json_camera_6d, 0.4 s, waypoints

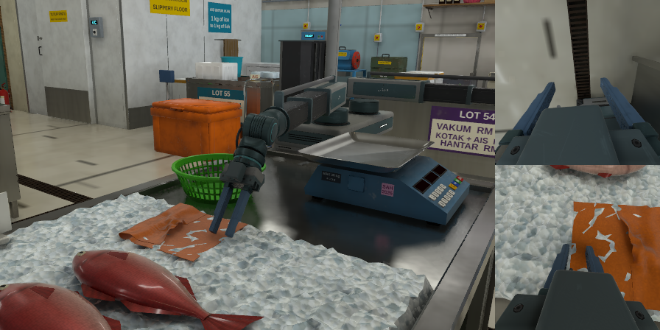R -51 130 896, -33 87 -35, -85 -12 51, 28. L 1124 7 1607, -1 96 26, -58 21 -79, 80. Camera 1168, 1 -97 -26
{"right": {"position": [-0.051, 0.130, 0.896], "rotation": [-0.400, -0.469, -0.787, -0.854, -0.121, 0.506], "gripper": 0.028}, "left": {"position": [1.124, 0.007, 1.607], "rotation": [0.814, 0.161, -0.559, -0.581, 0.210, -0.786], "gripper": 0.080}}

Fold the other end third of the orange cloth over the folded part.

{"right": {"position": [-0.051, 0.130, 0.897], "rotation": [-0.401, -0.468, -0.788, -0.854, -0.121, 0.506], "gripper": 0.028}, "left": {"position": [1.124, 0.007, 1.607], "rotation": [0.814, 0.161, -0.559, -0.581, 0.209, -0.786], "gripper": 0.080}}
